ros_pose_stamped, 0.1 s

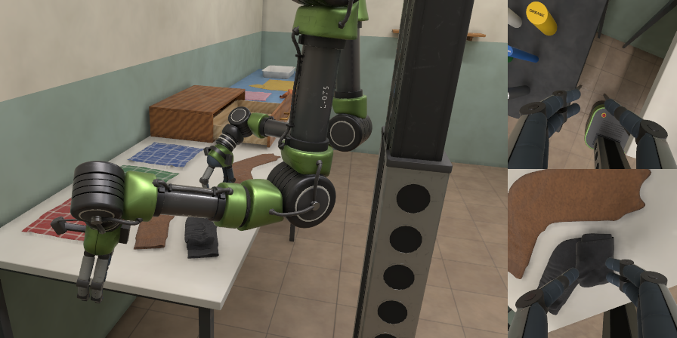R 401 -218 77, 9 15 -98, -53 -83 -18, 39, tips 0 -28 146, 12 27 147, -12 27 147. L 433 373 150, 20 6 -98, 26 -97 0, 34, tips 0 26 145, 12 -25 147, -12 -25 147. Base. Camera 21 938 642, 20 -91 -37, -97 -23 3
right_pose: {position: {x: 0.4008, y: -0.2179, z: 0.0774}, orientation: {x: -0.956, y: 0.280, z: -0.024, w: 0.086}}
right_gripper: {position: 0.0386}
right_thumb: {thumb_x: 0.0000, thumb_y: -0.0284, thumb_z: 0.1457}
right_index: {index_x: 0.0115, index_y: 0.0273, index_z: 0.1468}
right_middle: {middle_x: -0.0115, middle_y: 0.0273, middle_z: 0.1471}
left_pose: {position: {x: 0.4334, y: 0.3732, z: 0.1501}, orientation: {x: -0.986, y: -0.130, z: -0.105, w: 0.014}}
left_gripper: {position: 0.0338}
left_thumb: {thumb_x: 0.0000, thumb_y: 0.0260, thumb_z: 0.1454}
left_index: {index_x: 0.0115, index_y: -0.0251, index_z: 0.1467}
left_middle: {middle_x: -0.0115, middle_y: -0.0246, middle_z: 0.1466}
base: {forward: 0.0000, left: 0.0000, turn_left: 0.000}

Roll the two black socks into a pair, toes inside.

right_pose: {position: {x: 0.3949, y: -0.2284, z: 0.0640}, orientation: {x: -0.954, y: 0.280, z: -0.032, w: 0.106}}
right_gripper: {position: 0.0379}
right_thumb: {thumb_x: 0.0000, thumb_y: -0.0279, thumb_z: 0.1457}
right_index: {index_x: 0.0115, index_y: 0.0267, index_z: 0.1468}
right_middle: {middle_x: -0.0115, middle_y: 0.0263, middle_z: 0.1470}
left_pose: {position: {x: 0.4335, y: 0.3731, z: 0.1500}, orientation: {x: -0.986, y: -0.130, z: -0.105, w: 0.014}}
left_gripper: {position: 0.0340}
left_thumb: {thumb_x: 0.0000, thumb_y: 0.0259, thumb_z: 0.1455}
left_index: {index_x: 0.0115, index_y: -0.0249, index_z: 0.1468}
left_middle: {middle_x: -0.0115, middle_y: -0.0249, middle_z: 0.1467}
base: {forward: -0.0001, left: -0.0001, turn_left: 0.000}
